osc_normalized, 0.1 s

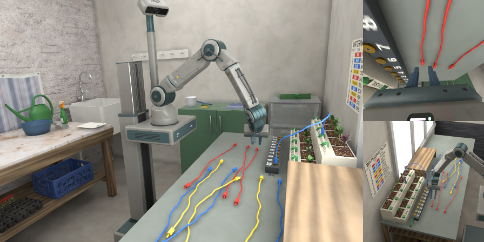R 560 54 63, -7 60 -80, -99 -12 0, 24. Base. Camera 718 -1151 472, -42 88 -23, 91 42 -6

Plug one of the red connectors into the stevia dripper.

[-0.003, 0.010, -0.032, 0.019, 0.000, -0.015, 0.57, 0.000, 0.000, 0.000]
